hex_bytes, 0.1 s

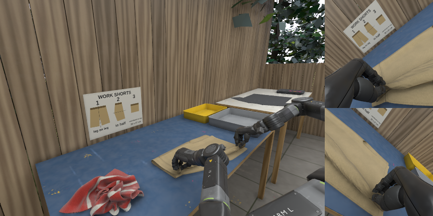R 424 453 834, -14 98 15, -67 -21 71, 0, tips 17 37 124, 22 52 126, 5 49 126, -12 47 122, -28 49 109. L 72 455 648, -29 91 30, 62 42 -66, 0, tips 16 -38 124, 22 -51 126, 5 -49 127, -12 -47 121, -28 -49 109. Base. Camera 491, -1 26 97, 100 3 0

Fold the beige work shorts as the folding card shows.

8008127E9800800800FFF8008008008008008008008008008008008008008008008007EA7EE800800800FFF800800800800800800800800800800800800800800800800800800
